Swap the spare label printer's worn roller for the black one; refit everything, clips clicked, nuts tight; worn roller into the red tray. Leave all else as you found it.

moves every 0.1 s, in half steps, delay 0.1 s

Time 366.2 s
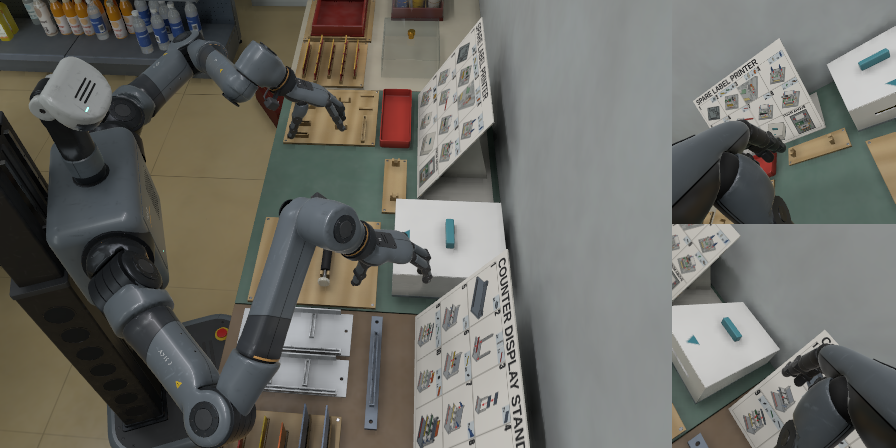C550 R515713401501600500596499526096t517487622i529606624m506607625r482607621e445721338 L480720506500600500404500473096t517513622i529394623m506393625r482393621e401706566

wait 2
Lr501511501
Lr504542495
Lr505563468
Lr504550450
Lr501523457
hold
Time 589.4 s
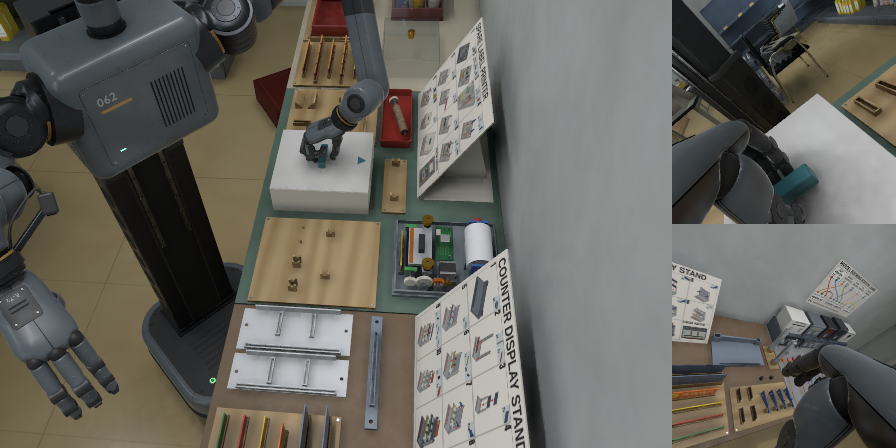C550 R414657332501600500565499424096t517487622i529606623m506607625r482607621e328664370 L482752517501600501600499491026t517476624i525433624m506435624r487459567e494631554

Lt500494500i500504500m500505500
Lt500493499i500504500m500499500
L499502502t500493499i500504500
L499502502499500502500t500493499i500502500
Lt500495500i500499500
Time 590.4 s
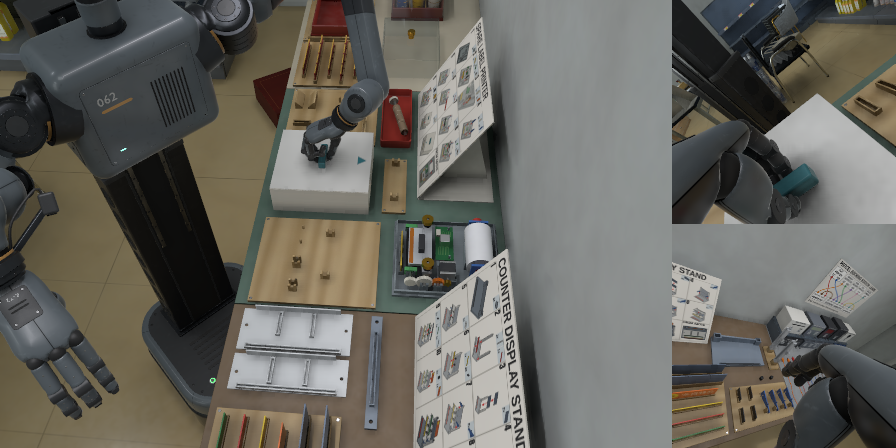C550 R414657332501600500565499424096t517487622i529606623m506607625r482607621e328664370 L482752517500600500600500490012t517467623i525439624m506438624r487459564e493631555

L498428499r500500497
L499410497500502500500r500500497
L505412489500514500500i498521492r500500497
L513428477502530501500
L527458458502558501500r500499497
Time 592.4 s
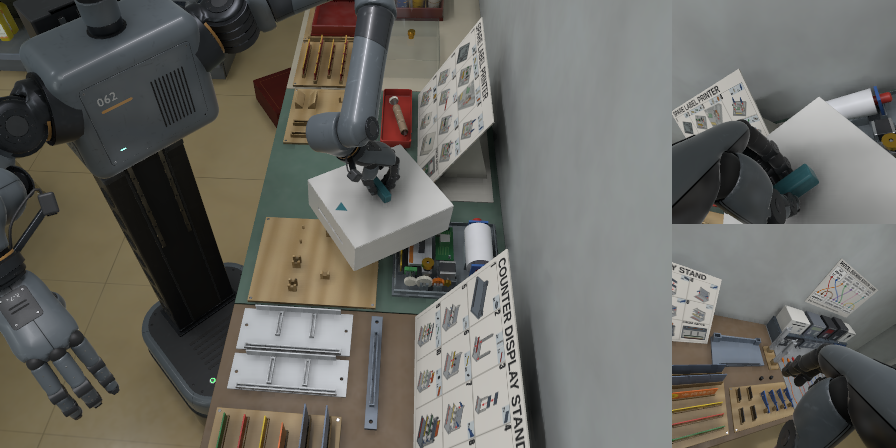C550 R414657332501600500565499424096t517487622i529606623m506607625r482607621e328664370 L517727460499600500405499469011t517467623i525439625m506439624r486458557e511632527

L573496454498562499500
L594498470498534499500
L610498481497514501500
L614498486
L598498492
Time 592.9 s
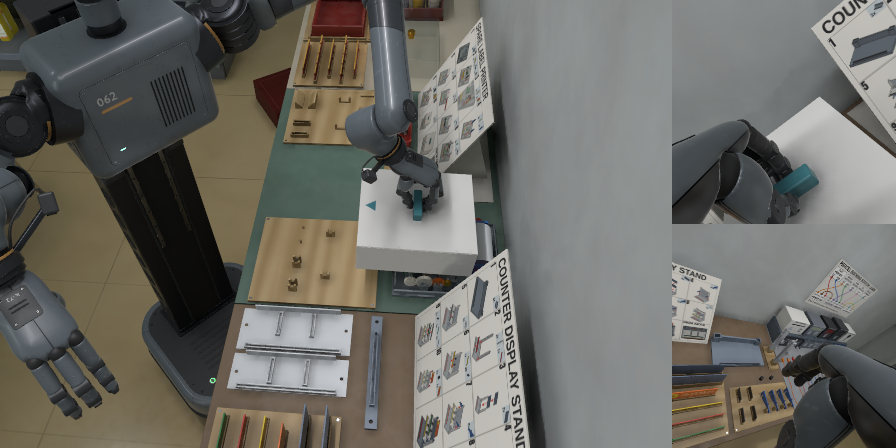C550 R415657332501600500565499424096t517487622i529606623m506607625r482607621e328664370 L540726450499600500400499508011t516467623i525439625m506439624r486458557e510633529

L572496494498500499500e505500486
L538496497e504500488
Le501498496
hold
hold
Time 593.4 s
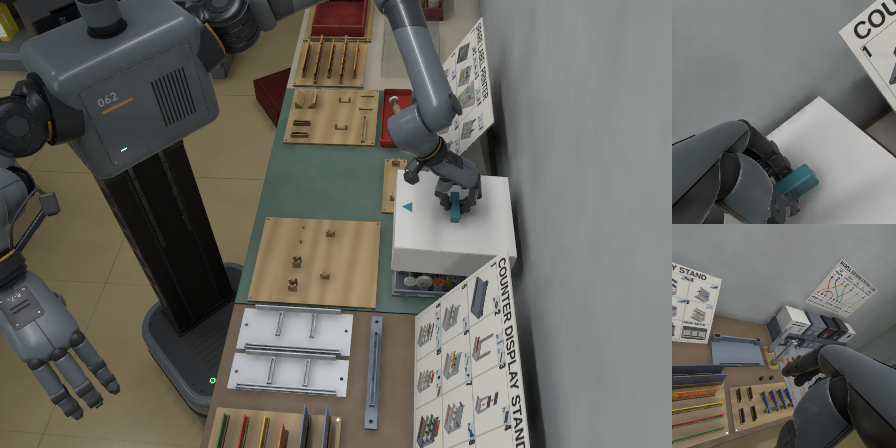C550 R415657332501600500565499424096t517487622i529606623m506607625r482607621e328664370 L553727449499600499400499509011t516467623i525439625m506439624r486458557e511633527

hold
hold
L501496498
L501496498
hold
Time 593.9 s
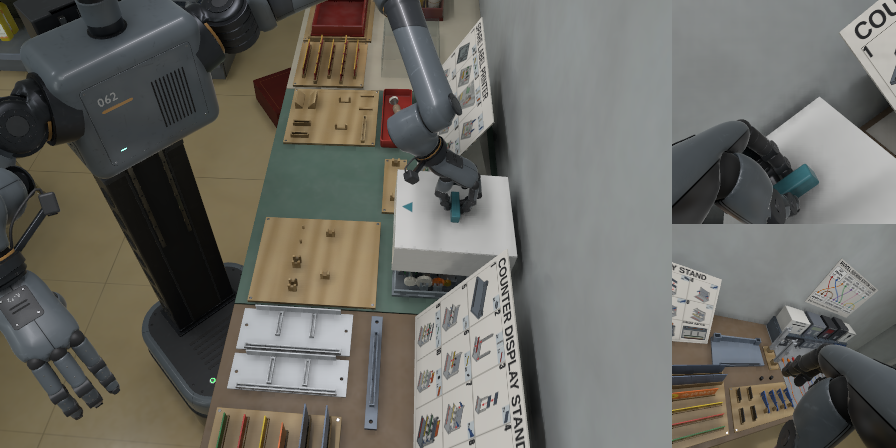C550 R415657332501600500565499424096t517487622i529606623m506607625r482607621e328664370 L553726448499600499400499509011t516467623i525439625m506439624r486458557e511633527

hold
L498524503499500494500
L497550505498500492500
L495568504499502494500
L498568499
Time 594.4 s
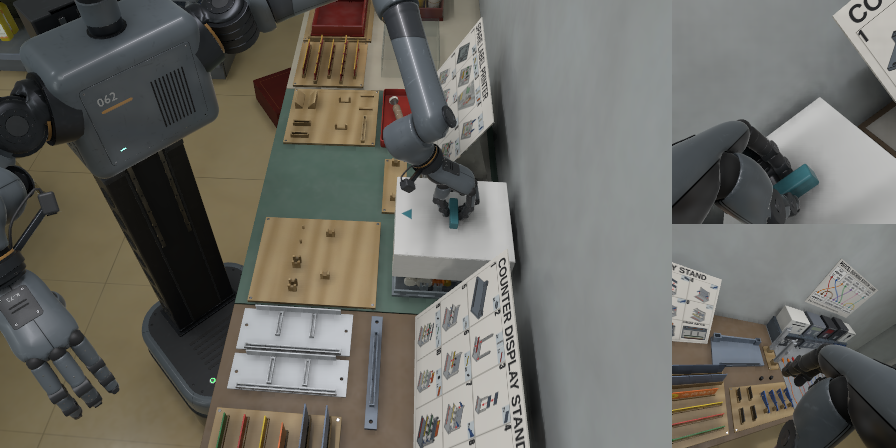C550 R414657332501600500565499424096t517487622i529606623m506607625r482607621e328664370 L553736449503600498400503509011t516467623i525439625m506439624r486458557e512636523

L498556499498500499500
L499540502
L499526502
L499520502
L499518502
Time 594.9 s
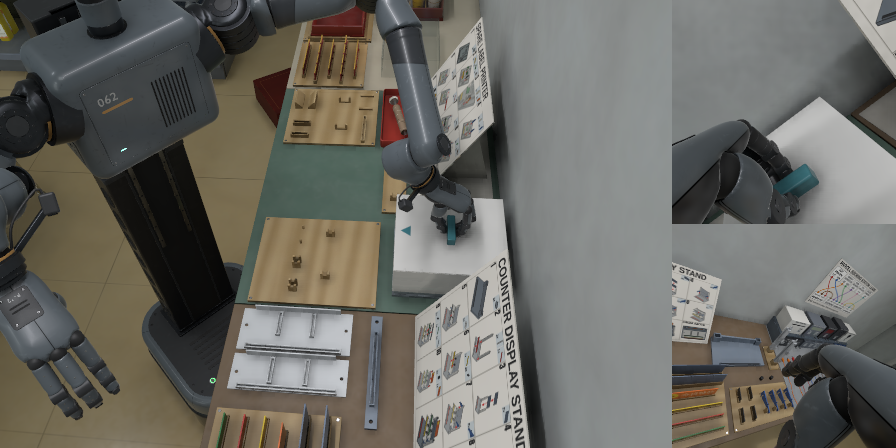C550 R415657332501600500565499424096t517487622i529606623m506607625r482607621e328664370 L553747449503600497400504509011t516467623i525439625m506439624r486458557e514641519

L499516502
L497510501
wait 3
Lt505474489i499517493m500513494
L500502500t502491497i500506498m500505498
Lt500501500i500499500m500499500
Lt500501500
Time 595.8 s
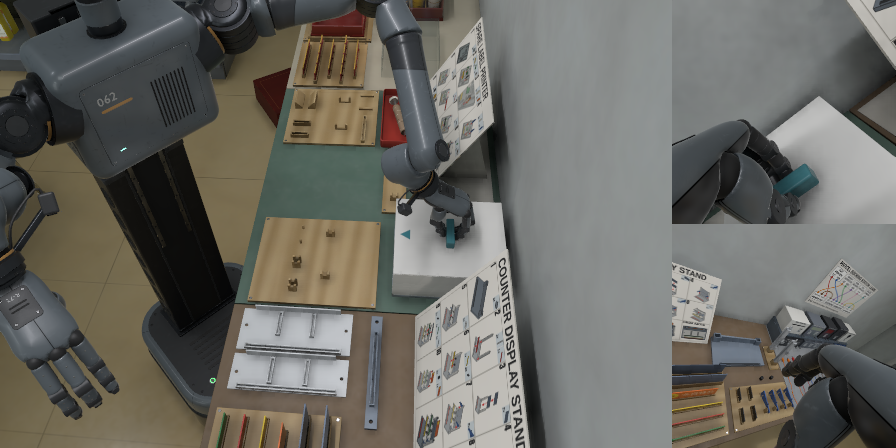C550 R414657333501600500565499424096t517487622i529606623m506607625r482607621e328664370 L553749449504600497400504509013t517468623i525439625m506438624r486458557e515643518

Lt500501500i500498500m500498500
Lt500502500i500498500m500498500
Lt500506500i501494500m500494500r500501502
L500496500t500513500i501490500m500489500r500501505
L500474500t500520500i501486499m500485500r500502506
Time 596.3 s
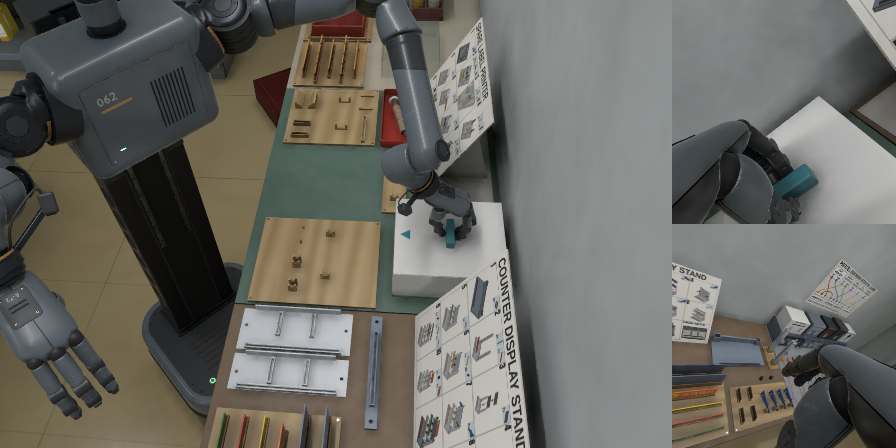C550 R414657332501600500565499424096t517487622i529606623m506607625r482607621e328664370 L553749449503600497400504509027t517474623i526431625m506430624r487459559e515642518

L497446501t500519500i501485499m500485500r500501506
L479426505t500510500i501490500m500491500r500501505
L457420509
L437420514r500500502
L425426516t500499501
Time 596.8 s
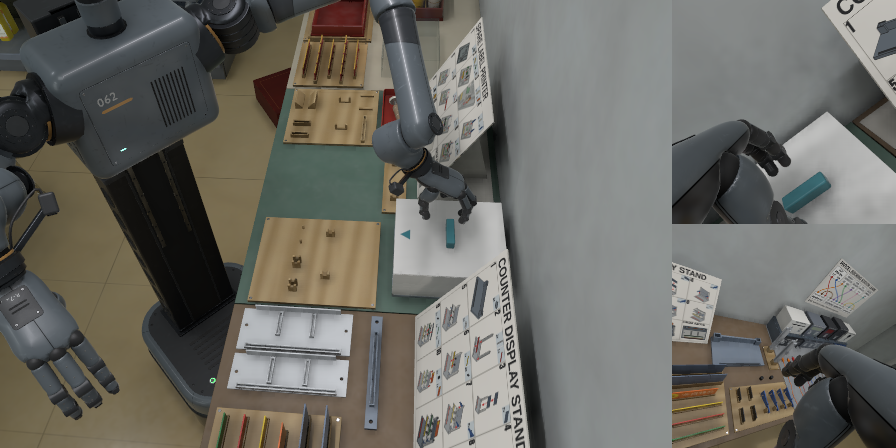C550 R414657332501600500565499424096t517487622i529606623m506607625r482607621e328664370 L545731451504600497401504509058t516491623i527417625m506416624r487460566e510634528

L431438515
L448454512
L469474506
hold
hold
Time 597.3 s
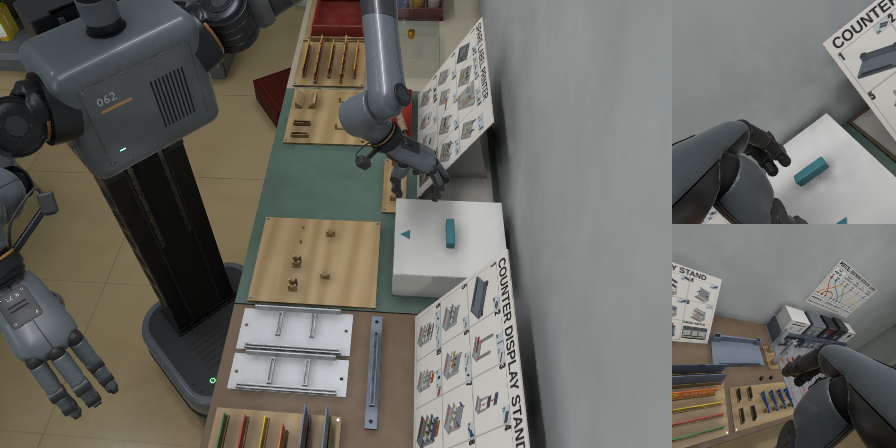C550 R414657333501600500565499424096t517487622i529606623m506607625r482607621e328664370 L533720453504600497400504509057t517490624i527417625m506416624r487460567e507630536

hold
hold
hold
hold
hold
hold
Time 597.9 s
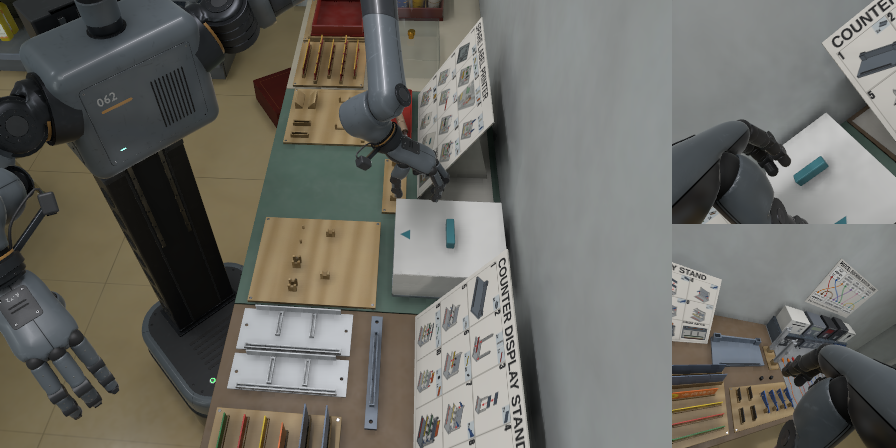C550 R414657332501600500565499424096t517487622i529606623m506607625r482607621e328664370 L533721453504600498400504509057t517490624i527417625m506416624r487460567e507630535

hold
hold
hold
hold
hold
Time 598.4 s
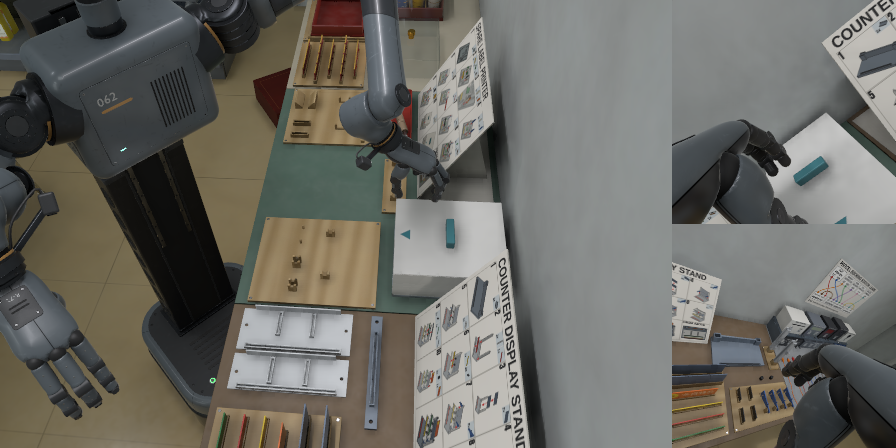C550 R414657332501600500565499424096t517487622i529606623m506607625r482607621e328664370 L533721453504600498400504509057t517490624i527417625m506416624r487460567e507630535

hold
hold
hold
hold
hold
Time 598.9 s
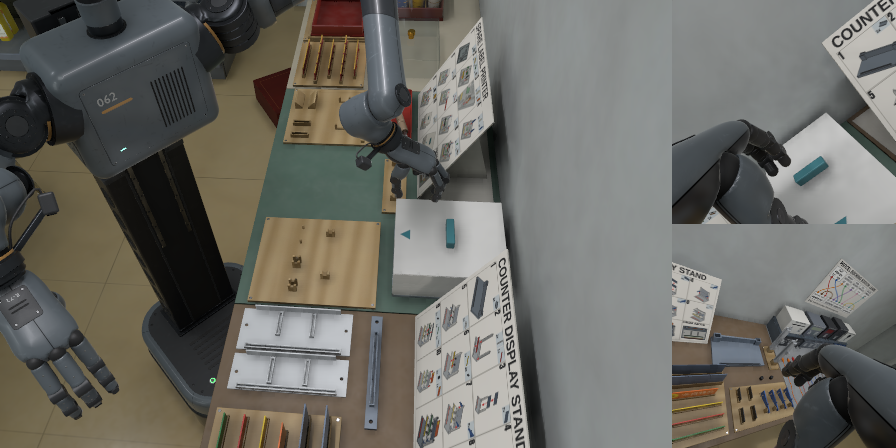C550 R414657332501600500565499424096t517487622i529606623m506607625r482607621e328664370 L533721453504600498400504509057t517490624i527417625m506416624r487460567e507630535

done
